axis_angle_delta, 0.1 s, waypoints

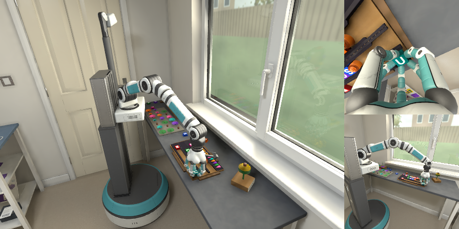R 445 -572 35, -6 -1 -100, -96 -28 6, 28, tips 0 -22 146, 21 -7 146, 13 18 145, -13 17 146, -22 -7 147. Base. Camera 274 -1388 776, 7 90 -42, 99 -10 -6

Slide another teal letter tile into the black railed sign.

position: 0.0 0.0 -0.2; rotation: 0.37 -0.93 -0.02 2.1; gripper: 1.3; thumb: 0.0 0.7 -0.3; index: -1.0 0.1 -0.4; middle: 0.0 -0.6 -0.2; ring: 0.0 -0.4 -0.1; little: 1.2 -0.1 -0.5
base: 0.0 0.0 0.0
